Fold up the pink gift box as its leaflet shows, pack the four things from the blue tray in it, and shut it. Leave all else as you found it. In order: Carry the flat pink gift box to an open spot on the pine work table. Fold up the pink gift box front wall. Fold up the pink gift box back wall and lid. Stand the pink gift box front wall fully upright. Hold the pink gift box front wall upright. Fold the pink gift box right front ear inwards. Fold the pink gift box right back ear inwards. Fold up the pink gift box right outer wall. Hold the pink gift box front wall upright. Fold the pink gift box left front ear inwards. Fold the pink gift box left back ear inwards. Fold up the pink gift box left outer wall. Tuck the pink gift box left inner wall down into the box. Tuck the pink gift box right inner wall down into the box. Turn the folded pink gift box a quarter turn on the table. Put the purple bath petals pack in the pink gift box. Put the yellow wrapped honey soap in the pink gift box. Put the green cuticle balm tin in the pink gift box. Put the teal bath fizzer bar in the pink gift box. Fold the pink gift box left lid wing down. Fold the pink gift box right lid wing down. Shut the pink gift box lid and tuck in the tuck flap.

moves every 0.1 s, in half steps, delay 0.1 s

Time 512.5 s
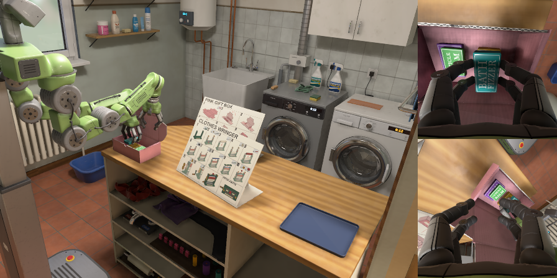C525 R430672648482597519402485485040t518472646i518528646m482528646r482472646e394637582 L396712673499600500421500561040t518527647i518471646m482471646r482527646e329655635

R546468504517436496500t500503499i500495499m500495499r500506499e547464519 L498520500t500497499i500504499m500504499r500497499
R545474510518436494500t500500501i500502501m500502501r500498501e546464523 Lt500501500i500499500m500499500r500501500e500504500
R545478516518434494500 Lt500501500i500499500m500499500r500501500
R547482521516440493500 L496500499t500502500i500498500m500498500r500501500
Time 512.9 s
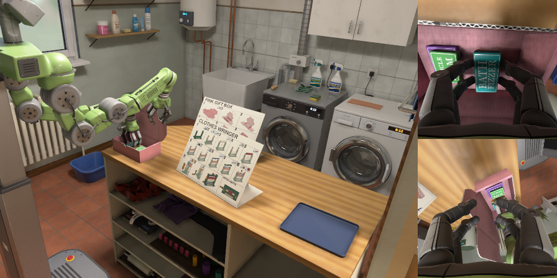C525 R440666650475595521420492441035t518474647i518525646m482525646r482475646e403629587 L396716673500600500421500561043t518528647i518469646m482470646r482529646e329656635

R541498528512460494500 Lt500502500i500498500m500498500r500502500
R533512534507480495500 L496496499t500507500i500495500m500494500r500506500
R519512523 L496482499t500507500i500494500r500507500
L496464499i500497500m500497500
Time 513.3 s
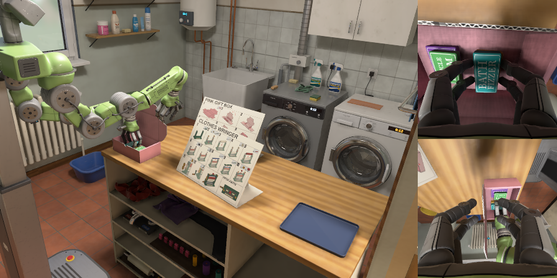C525 R449667656472594520438498421037t518474647i518527647m482527647r482474647e411627593 L396716673500600500421500561051t518533647i518466646m482466646r482532646e328656635

R496498499 L496438499
L494416501500504500500t500499500r500499500
L481406510499520494500t500495500i500506500m500506500r500494500
L468406523498536489500t500498500i500502500m500502500r500498500
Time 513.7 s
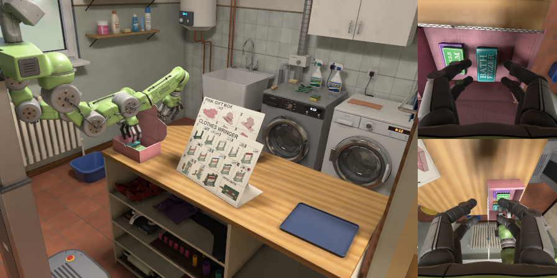C525 R449667656472594520438499422037t518474647i518527647m482527647r482474647e411628593 L395702674501600500422501563056t518536647i518464646m482464646r482535646e328650635

L456414533497548485500t500498500i500503500m500503500r500498500
L448422538496556483500t500494499i500508499m500508499r500492499
L446430539496558481500t500499500i500500501m500500501r500499500
L448430541496560481500t500496499i500505499m500505499r500495499
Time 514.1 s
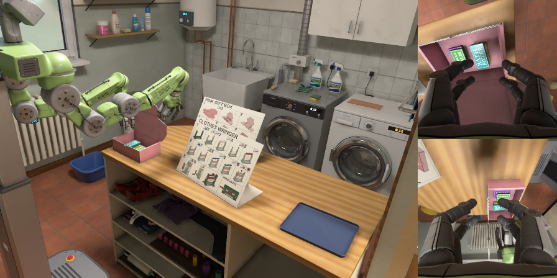C525 R449667656472594520438499422037t518474647i518527647m482527647r482474647e411628593 L388687679511599497445508583047t518532646i518469646m482469646r482531646e322647637

L456434541498562481500t500498500i500501500m500501500r500499500
L464440543500564484500i500504500m500504500r500497500
L475452546502564484500t500495499i500508499m500508499r500492499
L485460546505564485500t500500501i500500501m500500501r500500501
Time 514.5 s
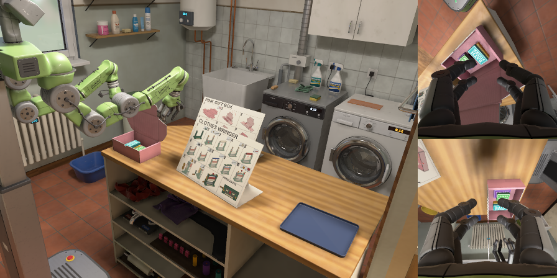C525 R449667656473594521438499422037t518474647i518527647m482527647r482474647e411628593 L379673688521597488488515598040t518528646i518472646m482472646r482527646e317642643

L494470546508566483500t500496499i500504499m500504499r500496499
L500474545508566483500t500501501i500497501m500497501r500503501
L503478548509564486500
R497498497 L507484549509558486500
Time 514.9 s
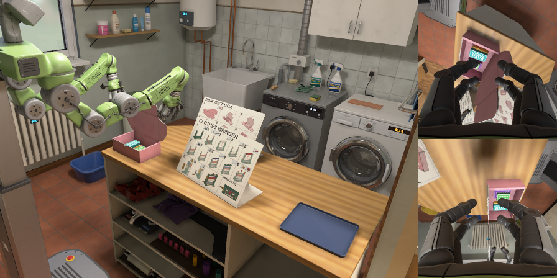C525 R449667656473594521438499422037t518474647i518527647m482527647r482474647e411628593 L378667698525595481536509593034t518525646i518476646m482476646r482524646e318636653

L516498547507540489500i500499500m500499500
L523510542503518495500
L517510524502504498500
L507504506502500498500
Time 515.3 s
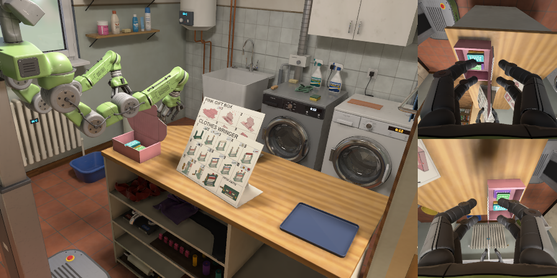C525 R449667656473594520437499422037t518474647i518527647m482527647r482474647e411628593 L382666708525594476562503578038t518527647i518473647m482473647r482526647e323633663

L499500496
hold
hold
hold
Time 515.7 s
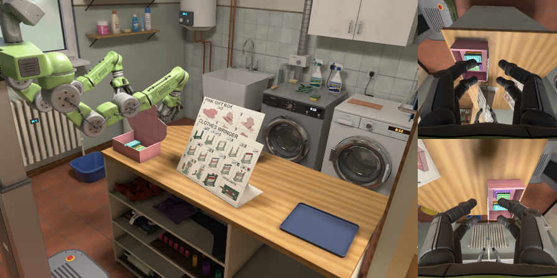C525 R449667656473594520438499422037t518474647i518527647m482527647r482474647e411628593 L383667709526594477563502578038t518527647i518473647m482473647r482526647e324634664

R491516502t500503499i500498499m500498499r500503499 L503516495t500498499i500503499m500503499r500497499
R487534505t500507498i500491498m500491498r500510498e491518502 L506534491502500500500t500492498i500511497m500511497r500489497e506526493
R482546506t500504500i500496500m500496500r500504500 L509546486t500495500i500504500m500504500r500496500e501526488
R482544508t500507498i500491498m500491498r500509497e497516503 L509546486t500495499i500507499m500507499r500493499e502524490
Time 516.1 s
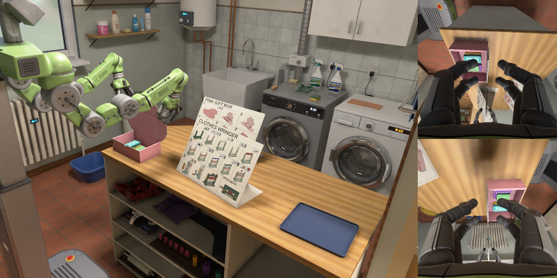C525 R447671657472594520438499422027t518478646i518522646m482522646r482479646e409631592 L384671708525594478563501578027t518522646i518479645m482479645r482520645e324638662

R482546508t500500501i500501501m500501501r500500501e493534505 L509546486t500501501i500498502m500498502r500502502e503514497
R484542507t500502500i500497500m500497500r500504500 L509544488t500498500i500503500m500503500r500497500
R489530504t500509497i500487496m500487496r500513496 L508530492t500490497i500514495m500513495r500486495
R493512503t500500501i500500501m500500501r500500501 L503514495t500497501i500502501m500502501r500498501
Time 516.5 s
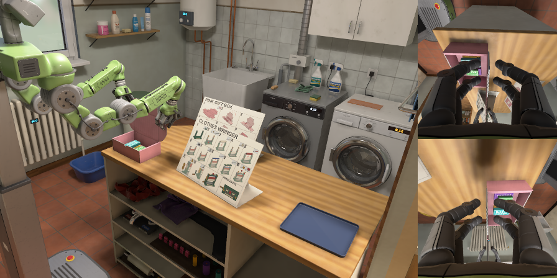C525 R444681659473594520438499422021t518481646i518518646m482519646r482483646e407637593 L386681706525594478563501578022t518520646i518482646m482482646r482518646e324642660

R496504501t500507498i500491497m500490497r500509497 Lt500495499i500508498m500508498r500492498
Rt500496502i500505503m500505503r500493503 Lt500503502i500494503m500494503r500506503e502514502
Rt500497501i500504502m500504502
Rt500497501i500504502m500504502r500496502 Lt500501501i500497502m500497502r500504502
